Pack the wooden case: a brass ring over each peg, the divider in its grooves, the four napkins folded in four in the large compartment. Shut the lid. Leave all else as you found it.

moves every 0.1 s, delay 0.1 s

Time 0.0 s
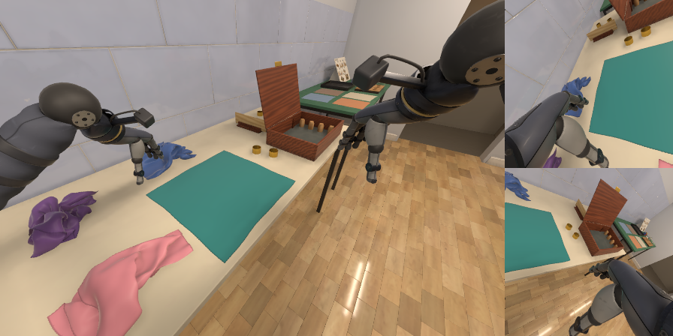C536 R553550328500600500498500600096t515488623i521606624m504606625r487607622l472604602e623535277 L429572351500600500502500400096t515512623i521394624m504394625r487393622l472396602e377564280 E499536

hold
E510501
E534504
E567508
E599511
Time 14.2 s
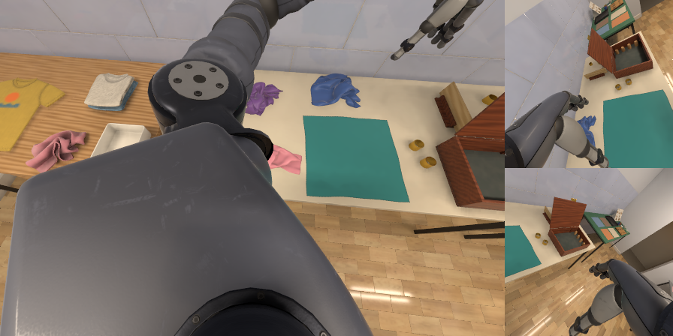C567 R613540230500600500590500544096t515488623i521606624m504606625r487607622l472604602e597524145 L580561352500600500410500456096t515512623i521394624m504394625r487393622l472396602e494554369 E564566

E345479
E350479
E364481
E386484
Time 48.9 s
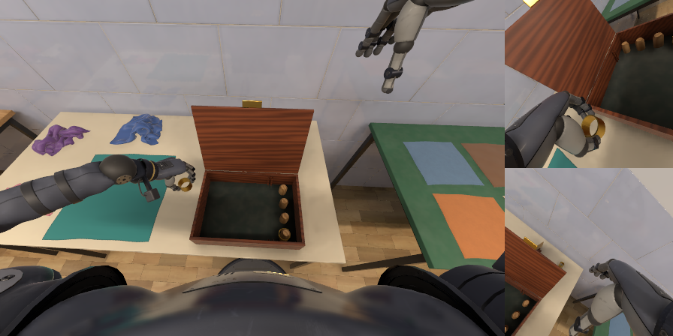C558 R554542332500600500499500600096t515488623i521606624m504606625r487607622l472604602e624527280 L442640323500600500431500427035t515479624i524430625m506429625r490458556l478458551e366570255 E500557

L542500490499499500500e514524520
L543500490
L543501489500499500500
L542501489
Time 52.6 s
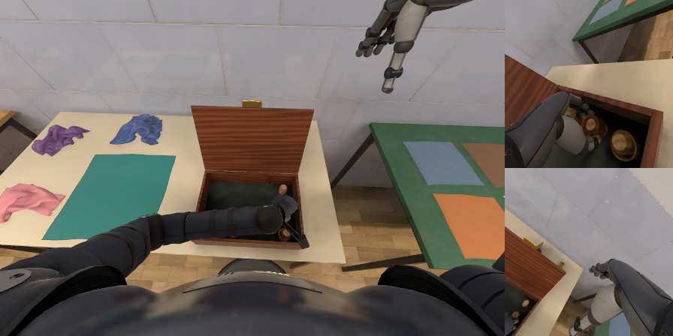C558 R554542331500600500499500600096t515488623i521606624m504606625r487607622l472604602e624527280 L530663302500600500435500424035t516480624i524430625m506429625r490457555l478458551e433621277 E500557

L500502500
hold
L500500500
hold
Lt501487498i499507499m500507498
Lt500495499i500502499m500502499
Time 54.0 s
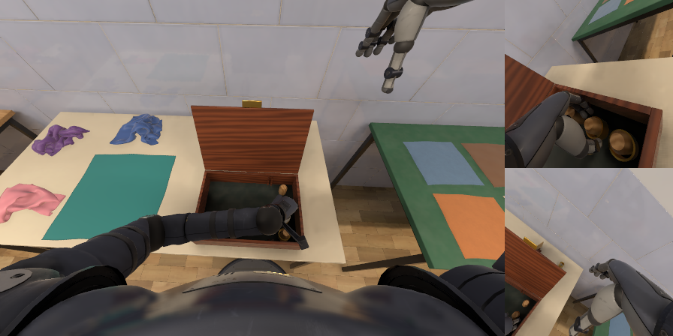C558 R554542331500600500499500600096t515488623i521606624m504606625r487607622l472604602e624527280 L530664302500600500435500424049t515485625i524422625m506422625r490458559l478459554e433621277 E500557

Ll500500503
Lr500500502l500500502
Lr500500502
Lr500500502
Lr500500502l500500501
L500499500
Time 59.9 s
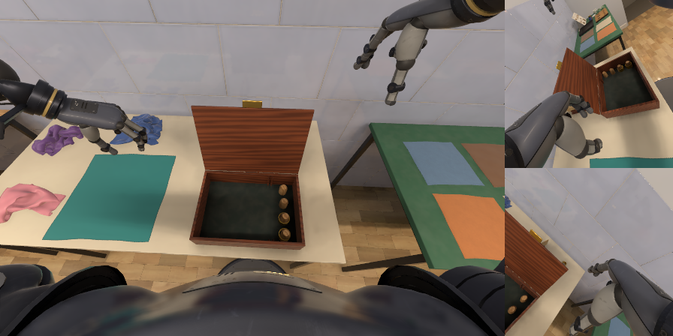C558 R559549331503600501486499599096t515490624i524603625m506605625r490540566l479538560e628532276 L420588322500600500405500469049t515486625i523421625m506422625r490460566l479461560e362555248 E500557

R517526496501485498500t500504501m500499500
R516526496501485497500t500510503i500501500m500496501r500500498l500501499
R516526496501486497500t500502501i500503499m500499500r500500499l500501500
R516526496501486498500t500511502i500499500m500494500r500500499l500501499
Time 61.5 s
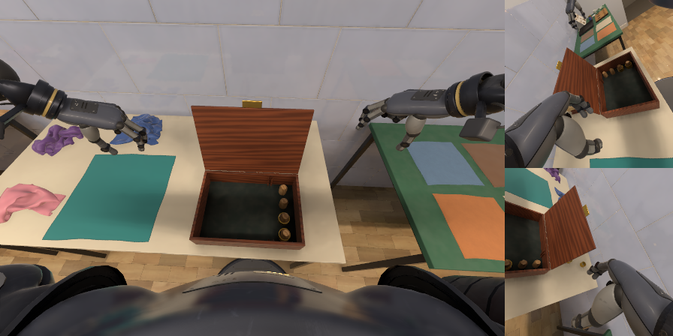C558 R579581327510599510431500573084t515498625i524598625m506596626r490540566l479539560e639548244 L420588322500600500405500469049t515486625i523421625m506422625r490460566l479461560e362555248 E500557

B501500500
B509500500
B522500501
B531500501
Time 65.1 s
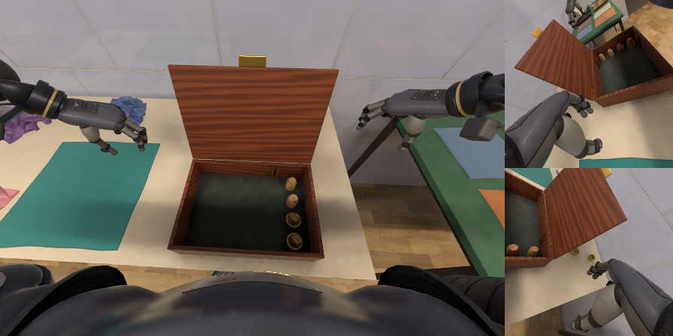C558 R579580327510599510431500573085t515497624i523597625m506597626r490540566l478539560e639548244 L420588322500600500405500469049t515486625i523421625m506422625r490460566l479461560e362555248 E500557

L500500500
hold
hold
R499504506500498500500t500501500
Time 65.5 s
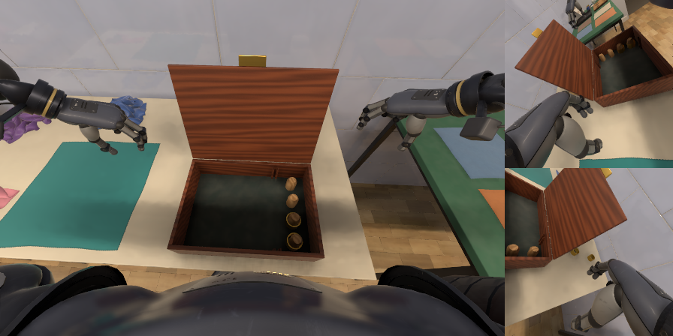C558 R579581327510599510431500573085t515497624i523597625m506597626r490540566l478539560e639548244 L420588322500600500405500469049t515486625i523421625m506422625r490460566l479461560e362555248 E500557

R498507513501496499500
R496512523501494499500t500507501i500497501m500497500r500500499l500500499
R494516530502492499500t500503500i500497500r500501500
R494518534502491499500t500510501i500495501m500495500r500500499
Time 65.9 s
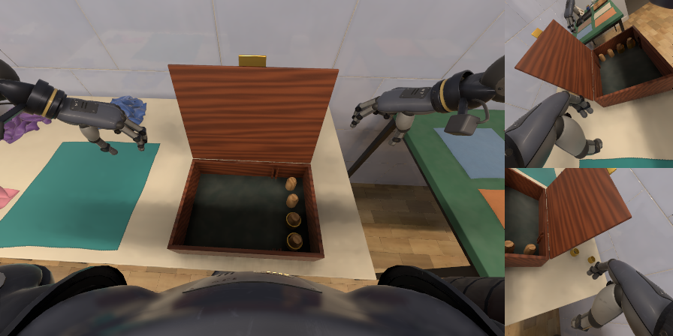C558 R577585334511599512426500568080t515500625i523595626m506595626r490540566l478539559e638548249 L420588322500600500405500469049t515486625i523421625m506422625r490460566l479461560e362555248 E500557

R494518535502491499500t499500500i500500499m500498500r500500501l501500500
R494518535502491499500t500503500i500499500m500498500r500499500
R494518536503490498500t500511499i500495500m500494499r500500498l501500498
R494518536503490498500t500499500i500499500m500498500r500501500l500500501
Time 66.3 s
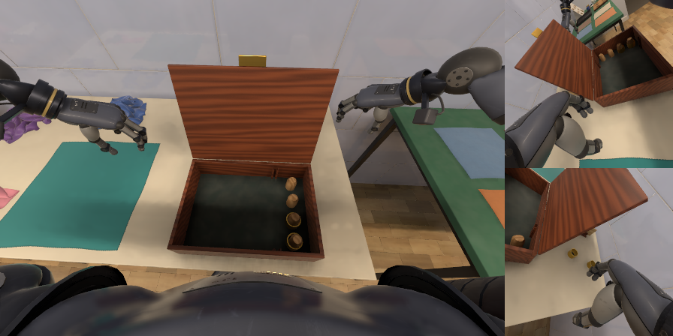C558 R574594352511598517416500555069t515507625i523592626m506590625r490540565l479539559e634551267 L420588322500600500405500469049t515486625i523421625m506422625r490460566l479461560e362555248 E500557

R494518535503491499500t500509500i500493500m500493500r500501498l500500499e487503531
R494518535503491499500t500494499i500500499m500501500r500500501l500500501e485503531
R493517535503491498500t500497499i500499500m500501500e483507531
R491517534502491498500m500502500
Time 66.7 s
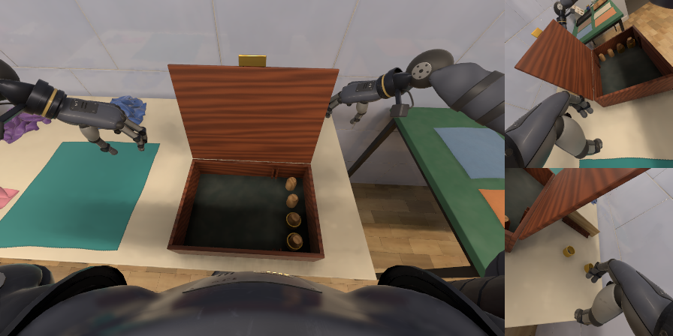C558 R572601366510597521410500544064t515509625i523588625m506587625r490540565l479539559e629552277 L420588322500600500405500469049t515486625i523421625m506422625r490460566l479461560e362555248 E500557

R488516533502493499500t500499500i500499500r500500501
R483514531502495500500m500499500
R477511529501497500500t500501500i500498500
R474509528t500505500i500499500m500498500r500500499
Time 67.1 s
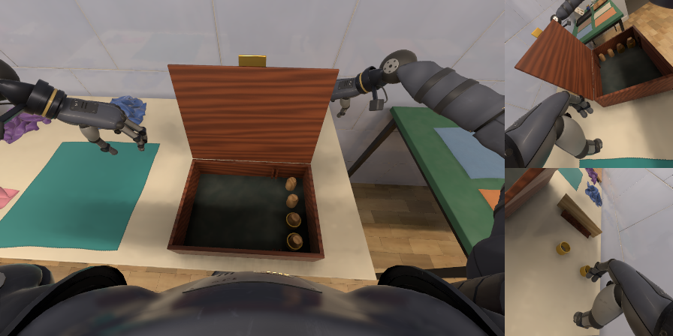C558 R565607380508597524406500534067t515506624i523588625m506588625r490540566l479539559e620557290 L420588322500600500405500469049t515486625i523421625m506422625r490460566l479461560e362555248 E500557

R472509527t500501500i501500500m501500500r499500500
R471509527t500506500i500497500m500497500r500500499
R471509527t500501500i501500500m500499500r500500501
R471510525t500499500i500499500m500499500e466501524
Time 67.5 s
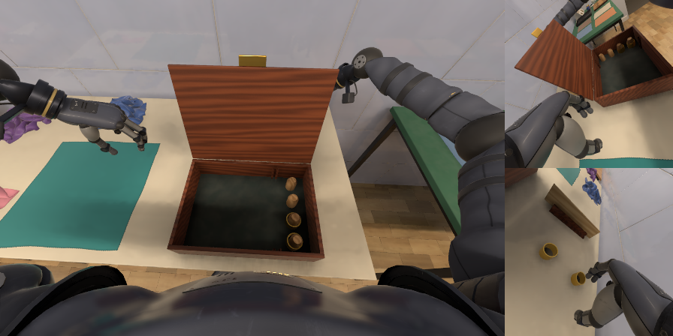C558 R553611392509597523406500534061t515510624i524586626m506586625r490540566l479539559e607560303 L420588322500600500405500469049t515486625i523421625m506422625r490460566l479461560e362555248 E500557

R473512523t500498500m500499500e466502521
R477516519i500499500
R481521513
R487519508
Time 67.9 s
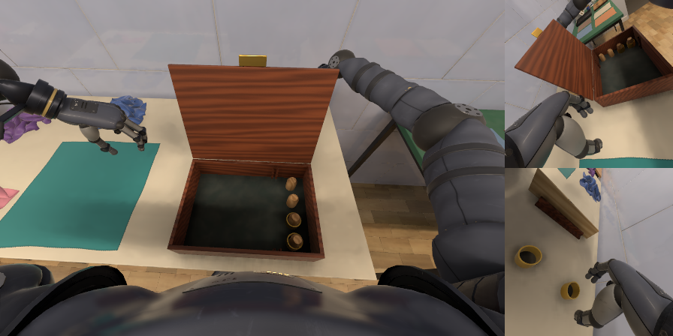C558 R542618402509597523406500534061t515509624i524585626m506585625r490540566l479539559e592562312 L420588322500600500405500469049t515486625i523421625m506422625r490460566l479461560e363555248 E500557

R493514503
R497507501
hold
hold
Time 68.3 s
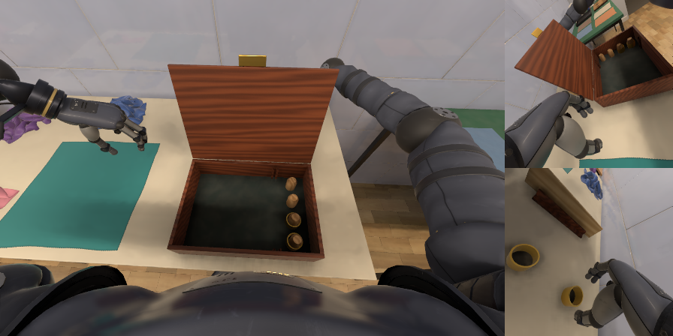C558 R538623403509597524406500534061t515509624i524585626m506585625r490540566l479539559e586565314 L420588322500600500405500469049t515486625i523421625m506422625r490460566l479461560e362555248 E500557

hold
R501503500t500501500i500499500
R501506500t500501500i499500500
R500510499t500506500i500497500m500497500r500500499
R500513500t500502500
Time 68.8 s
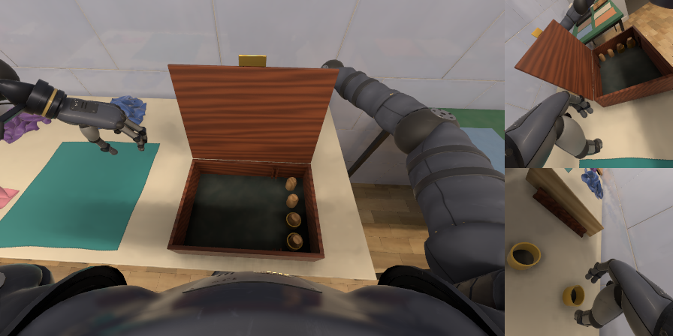C558 R539625403509597524406500534060t515509624i523585626m506585625r490540566l479539559e586566313 L420588322500600500405500469049t515486625i523421625m506422625r490460566l479461560e362555248 E500557

R500515500t500508500i500496500m500495500
R500515500t500499500i500499500m500499500
R500512500t500499500
R500507500
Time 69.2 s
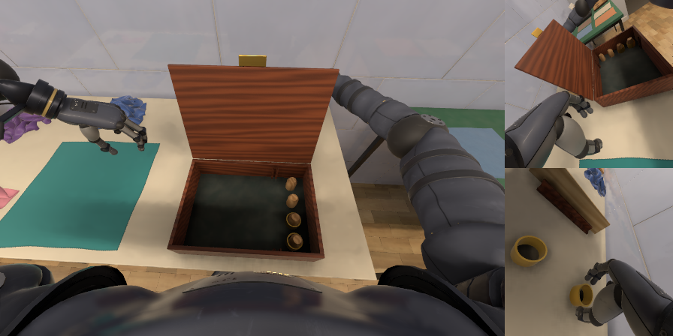C558 R539631403509597524406500534052t515514625i524581626m506581625r490540566l479539559e584570313 L420588322500600500405500469049t515486625i523421625m506422625r490460566l479461560e362555248 E500557

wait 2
R500500500
hold
Rt500504500i500496500m500496500
Rt500505500i500495500m500495500
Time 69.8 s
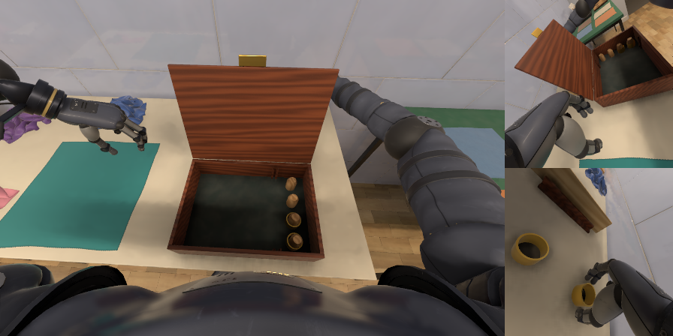C558 R539633403509597524406500534053t515513625i524581626m506581625r490540566l479539559e583571313 L420588322500600500405500469049t515486625i523421625m506422625r490460566l479461560e362555248 E500557

Ri500495500m500495500
Rt500504500i500495500m500495500
Rt500504500i500495500m500495500
Rt500504500i500494500m500495500
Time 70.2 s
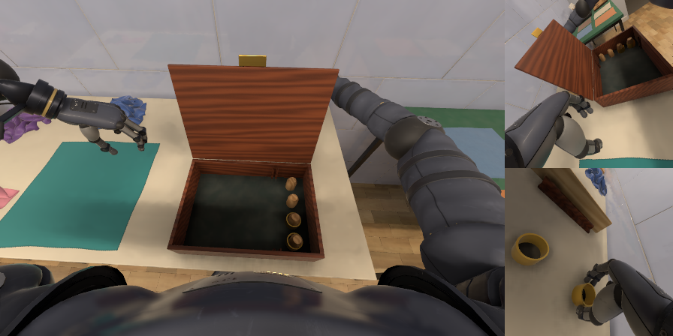C558 R539633403509597524406500534040t515518625i524574626m506574625r490540566l479539559e583571313 L420588322500600500405500469049t515486625i523421625m506422625r490460566l479461560e362555248 E500557

Rt500504500i500494500m500495500
Rt500501500i500499500m500499500
Rt500507499i500497499m500497499
Rt501515497i499495498m500495498r500500497l500500497
Rt501519496i499492498m500492497l501500497
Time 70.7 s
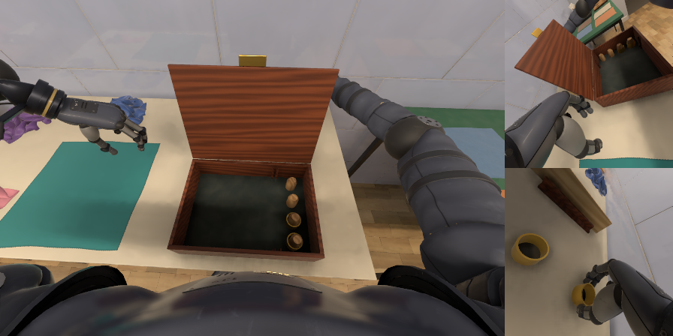C558 R539633403509597524406500534036t515520625i524571625m506572625r490540565l479539559e583571313 L420588322500600500405500469049t515486625i523421625m506422625r490460566l479461560e362555248 E500557

Rr500500497
Rt501518496i499491498m500491497r500500497l501501498
Rl500500498
Rr500500497l500500498
R500498500r500500497l500500498
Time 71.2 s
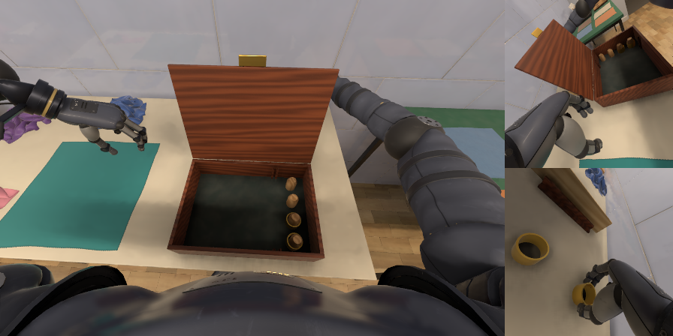C558 R539633403509597524406500534035t515521624i524571625m506572625r490540560l479539555e583571313 L420588322500600500405500469049t515486625i523421625m506422625r490460566l479461560e362555248 E500557

R501492500
R503485499r500501498l500501498
R507476498
R511470496
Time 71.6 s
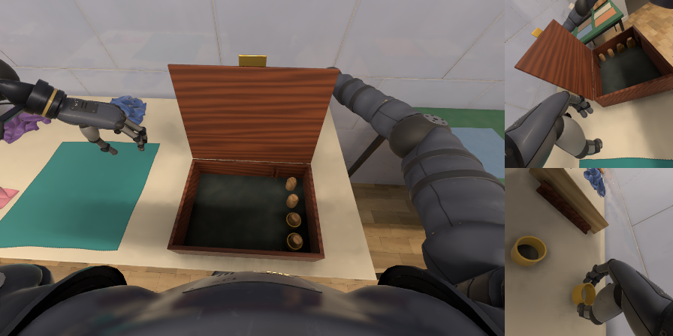C558 R540627403509597524406500534035t515521624i524571625m506572625r490540558l479540552e586568313 L420588322500600500405500469049t515486625i523421625m506422625r490460566l479461560e362555248 E500557

R520474491r500501499l500501499e525485492
R529482486e531488487
R535488483500500500500e534492482
R538491481t502518496r499501499
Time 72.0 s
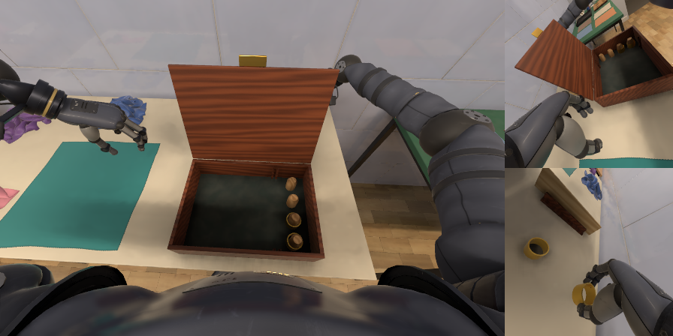C558 R550618399509597524406500534035t515521624i524571625m506572625r490541557l478541551e596563309 L420588322500600500405500469049t515486625i523421625m506422625r490460566l479461560e362555248 E500557

R539492480
R538492479
R533493477
R528493474
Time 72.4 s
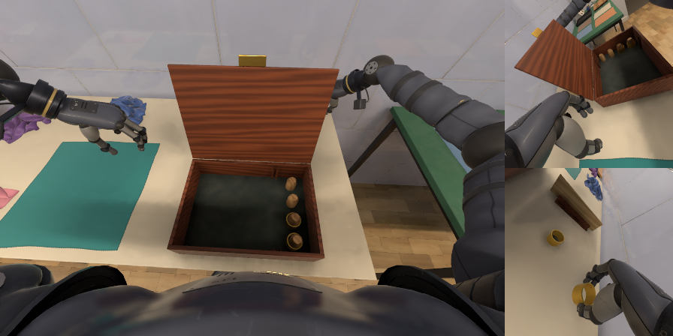C558 R566615390509596525406500534035t516521624i524571625m506571625r490542556l478542551e610562300 L420588322500600500405500469049t515486625i523421625m506422625r490460566l479461560e362555248 E500557

R519494468e527492472
R510494462
R503494459
R500495457
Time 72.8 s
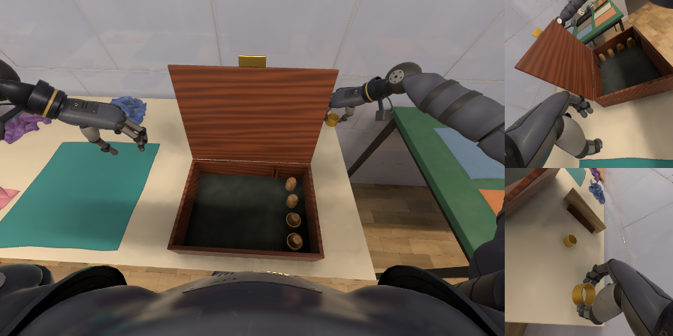C558 R574612373509596525406500534035t516521624i524571625m506571625r490542556l478542551e625559284 L420588322500600500405500469049t515486625i523421625m506422625r490460566l479461560e362555248 E500557

R499495456
R498495456
R498494456
R498494456
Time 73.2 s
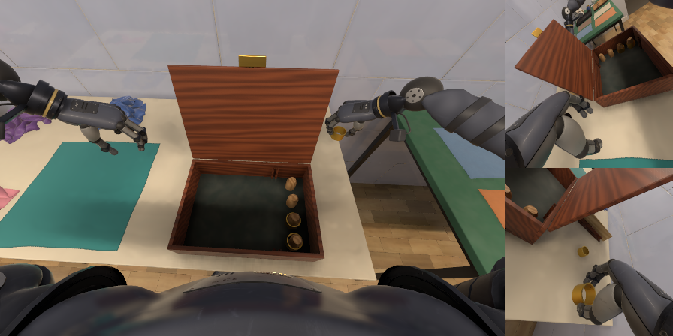C558 R573610353509596525406500534035t516521624i524571625m506571625r490542556l478542551e633556268 L420588322500600500405500469049t515486625i523421625m506422625r490460566l479461560e362555248 E500557

R498495456
R498496456
R497495457
R495495459
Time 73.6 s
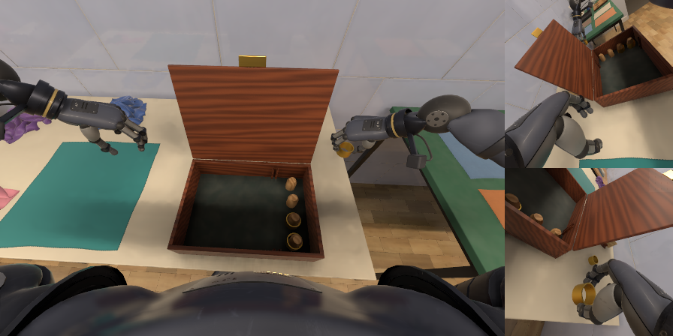C558 R572608334509596525406500534035t516521624i524571625m506571625r490542556l478542551e638553253 L420588322500600500405500469049t515486625i523421625m506422625r490460566l479461560e362555248 E500557

R488495465
R480496473499501500500
R471497483499502500500
R463498491500502500500
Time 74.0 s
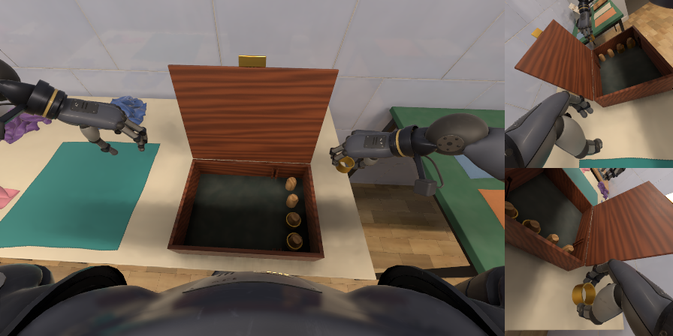C558 R566606322510597524407500536035t516521624i524571625m506571625r490542556l478541551e639551247 L420588322500600500405500469049t515486625i523421625m506422625r490460566l479461560e362555248 E500557

R458499495500503500500e494507535
R456499496500503500500e490507542
R456499497500503500500e488508545
R458500496
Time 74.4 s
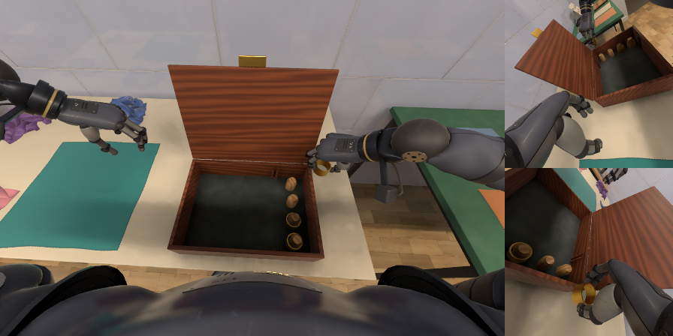C558 R547606319511596524408501539035t516521624i524571625m506571625r490542556l478542551e636554260 L420588322500600500405500469049t515486625i523421625m506422625r490460566l479461560e362555248 E500557

R466505497500502501500
R474512498500502501500
R484519500
R492522501
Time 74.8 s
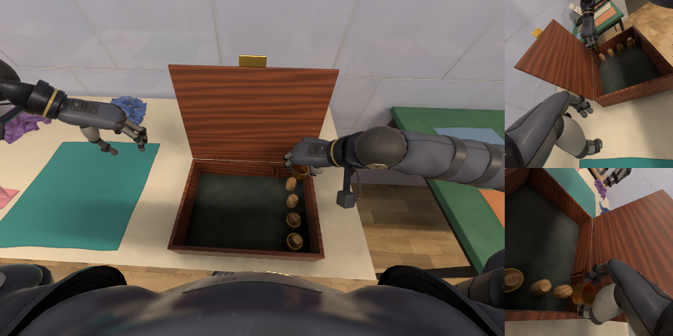C558 R534609318511597523409500542035t516521624i524571625m506571625r490542556l478542551e629559277 L420588322500600500405500469049t515486625i523421625m506422625r490460566l479461560e362555248 E500557

R496519501500500500500
R498513500
hold
R500501500
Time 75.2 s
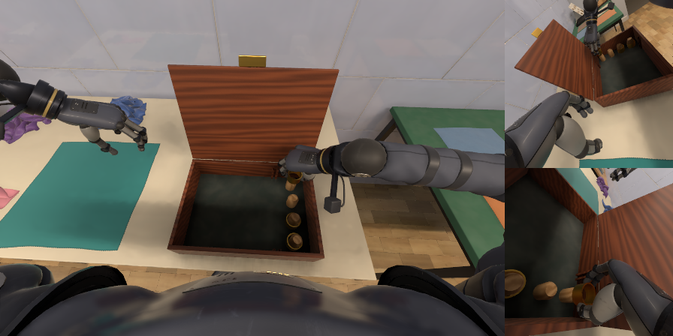C558 R532617319511597523409500542035t516521624i524571625m506571625r490542556l478542551e627564279 L420588322500600500405500469049t515486625i523421625m506422625r490460566l479461560e362555248 E500557

hold
hold
R500502500
R500504500
R500506500
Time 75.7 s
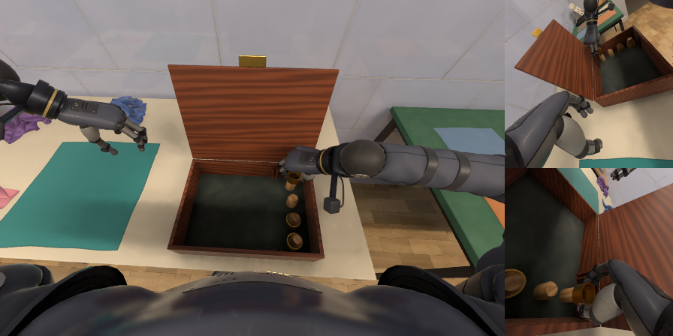C558 R532617319511597523409500542035t516521624i524571625m506571625r490542556l478542551e627564279 L420588322500600500405500469049t515486625i523421625m506422625r490460566l479461560e362555248 E500557

R500508500
R500509500
R500509500
R501507500
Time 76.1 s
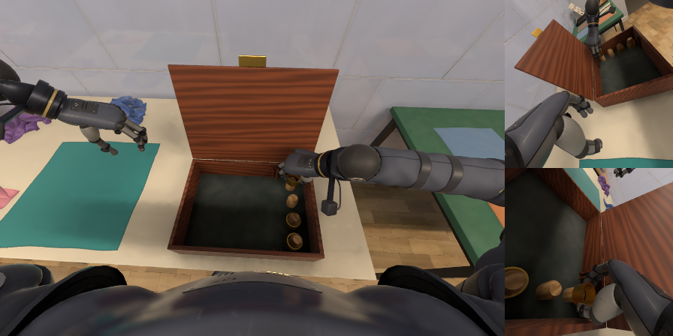C558 R532621319511597523409500542035t516521624i524571625m506571625r490542556l478542551e626566279 L420588322500600500405500469049t515486625i523421625m506422625r490460566l479461560e362555248 E500557

R501505500
hold
hold
hold
R500500500t500509499i499496500m500495499
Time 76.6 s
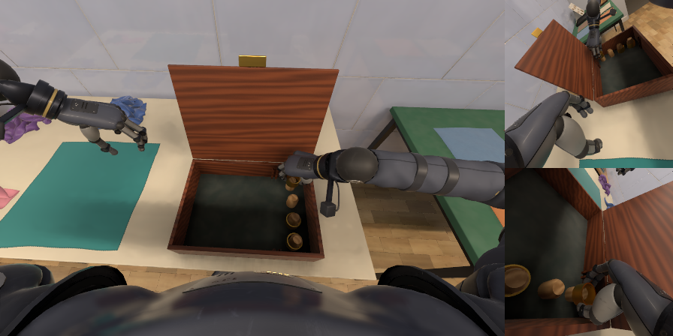C558 R532623319511597523409500542035t516521624i524571625m506571625r490542556l478542551e626567279 L420588322500600500405500469049t515486625i523421625m506422625r490460566l479461560e362555248 E500557

Rt499500500i500499500m500499500
Rt500499500i500501500m500501500
Rt500498500i500503500m500503500
Rt500497500i500504500m500504500
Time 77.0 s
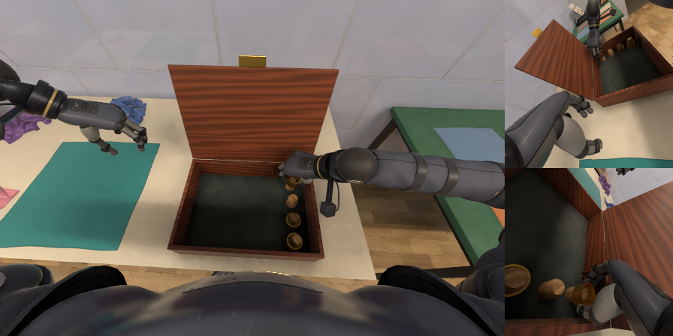C558 R532623319511597523409500542039t515518625i524572625m507573626r490542556l478542551e626567279 L420588322500600500405500469049t515486625i523421625m506422625r490460566l479461560e362555248 E500557

Rt500495500i500506500m500506500r500499502l500499501
Rt500497500m500504500r501497503l500499504
Rr500499506l500499503
Rr500500504l501499505
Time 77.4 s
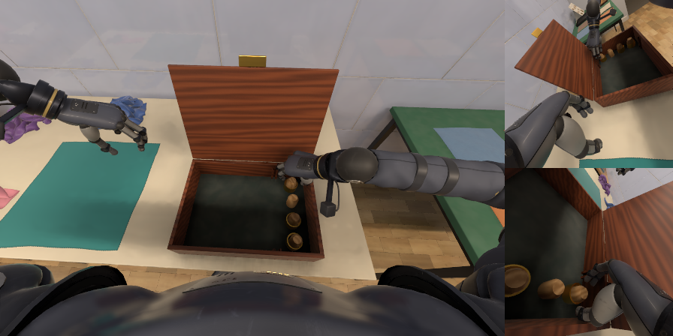C558 R532623319511597523409500542048t515515625i524578625m507578626r490540559l478540554e626567279 L420588322500600500405500469049t515486625i523421625m506422625r490460566l479461560e362555248 E500557

Rr500499503l501499504
Rr500500502l501499504
Rr500500502l500500502
Rr500500502
Rr500500502l500500501
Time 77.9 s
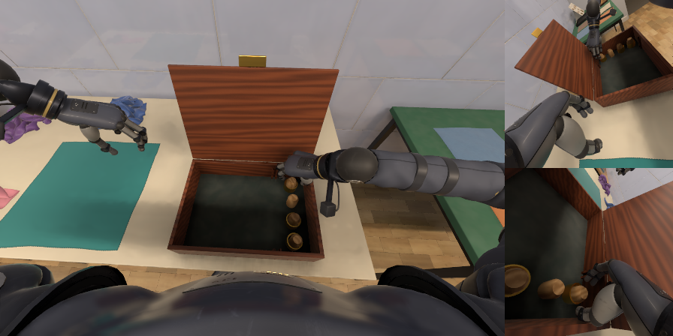C558 R532623319511597523409500542048t515515625i524578625m507579626r490540565l478539559e626567279 L420588322500600500405500469049t515486625i523421625m506422625r490460566l479461560e362555248 E500557

hold
R500496500
R500489499
R501480498e502487501
R503471498
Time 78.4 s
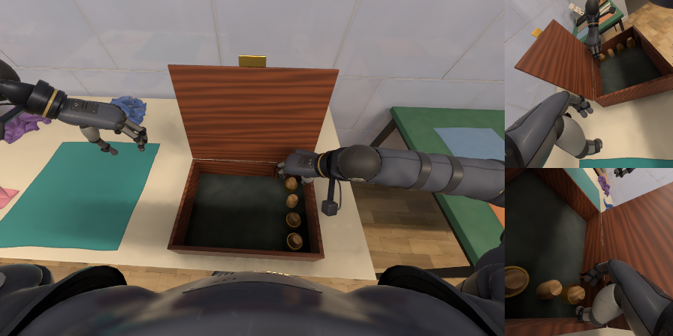C558 R532620319511597523409500542049t515515625i524578625m507579626r490540566l478539560e626566279 L420588322500600500405500469049t515486625i523421625m506422625r490460566l479461560e362555248 E500557

R511470498499498500500t500499500i500502500m500501500
R521477498498497500500
R531485497497495501500t500498500i500503500m500502500
R539493498497494502500m500502500
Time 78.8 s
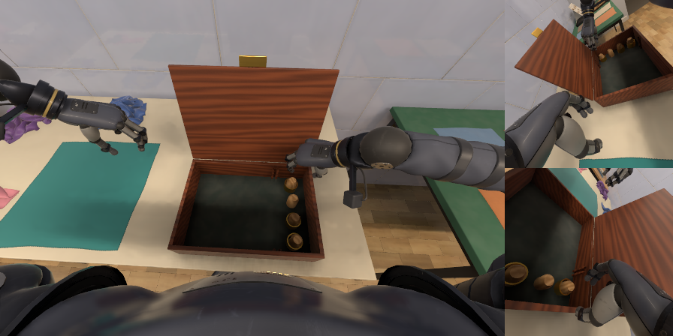C558 R541608318509597521407501537051t515514625i524580625m507580626r490540566l478539560e633556269 L420589322500600500405500469049t515486625i523421625m506422625r490460566l479461560e362555248 E500557

R543498499496493502500t500497500i500502500m500503500
R544500499496493501500
R544500500496493501500t500497500i500502500m500503500
R542501502496492501500
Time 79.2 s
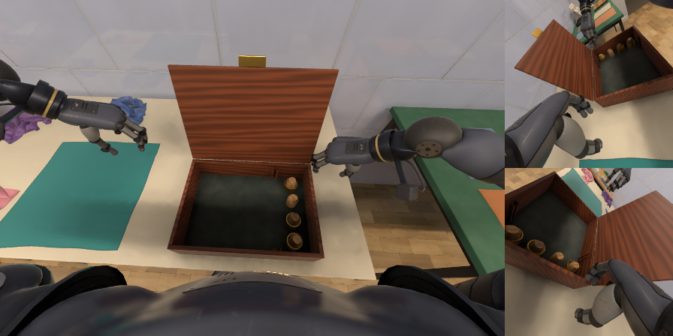C558 R560607317505598517404500528056t515511625i524582625m507583626r490540566l478539560e638552251 L420588322500600500405500469049t515486625i523421625m506422625r490460566l479461560e362555248 E500557

R535502509496492501500i500502500
R527503519496492500500
R518505530496492500500
R510506538497492500500
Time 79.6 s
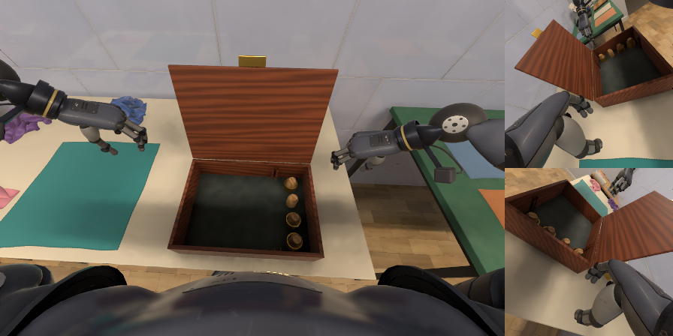C558 R572609325502599512401500516059t515510625i524584625m507584626r490540566l478539560e638553253 L420588322500600500405500469049t515486625i523421625m506422625r490460566l479461560e362555248 E500557

R506506542497492499500t500499500m500501500
R505506544497493499500e485506547
R504507544497493500500
R505506545498492500500
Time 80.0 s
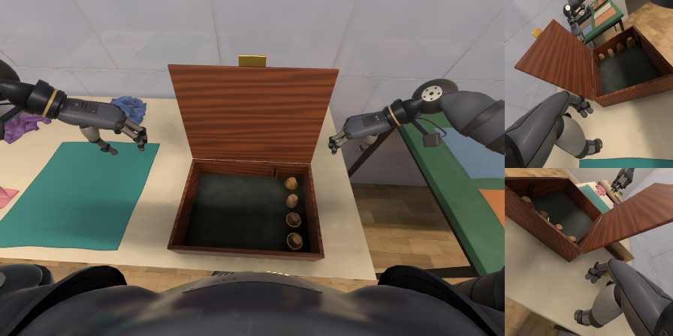C558 R574611344501600507400500504060t515509625i524584625m507585625r490540566l478539560e631556272 L420588322500600500405500469049t515486625i523421625m506422625r490460566l479461560e362555248 E500557

R505507544497492499500i500501500
R504507544497493499500
R503506543498493500500
R500506541498493500500e461502544
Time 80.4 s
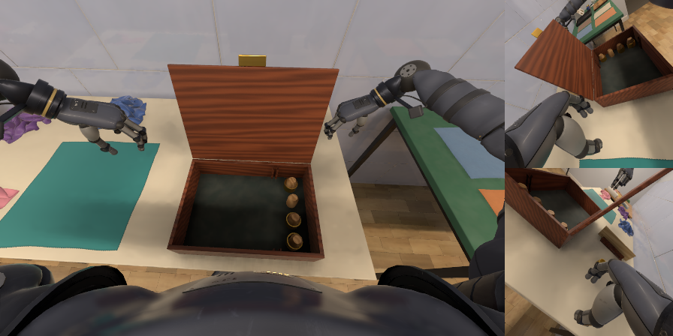C558 R576614363500600502400500492061t515509625i524585625m507585625r490540566l478539560e618560292 L420588322500600500405500469049t515486625i523421625m506422625r490460566l479461560e362555248 E500557

R492506533498494499500
R480506523499495499500
R470505514500495499500
R463505507501495499500
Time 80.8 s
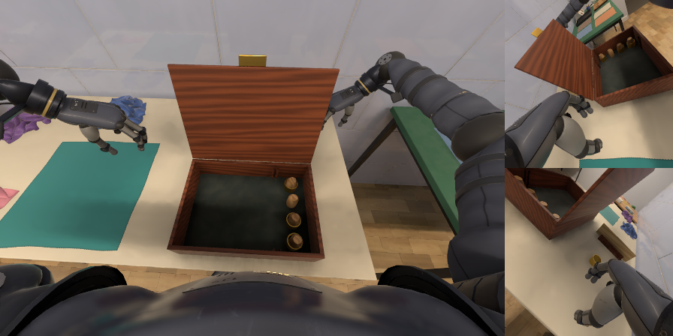C558 R568617374500600500401500483061t515509625i524585625m507585625r490540566l478539560e603561305 L420588322500600500405500469049t515486625i523421625m506422625r490460566l479461560e362555248 E500557

R458505503501496499500
R456505502500496500500e481501511
R456506501500496500500
R456506501500496500500
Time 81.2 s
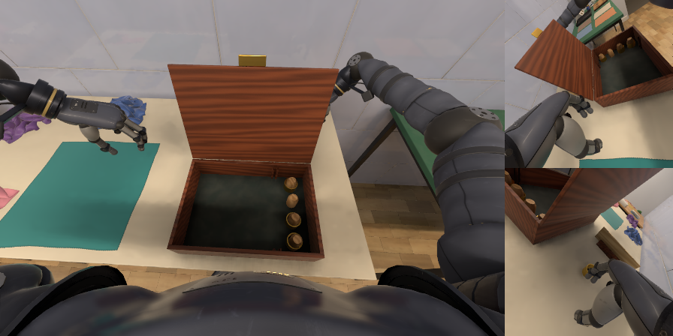C558 R551619375500600500403500477061t515509625i524585625m507585625r490540566l478539560e597562309 L420588322500600500405500469049t515486625i523421625m506422625r490460566l479461560e362555248 E500557

R458507499500497500500
R460509497500498500500
R467510495500498500500
R476508496e490502503
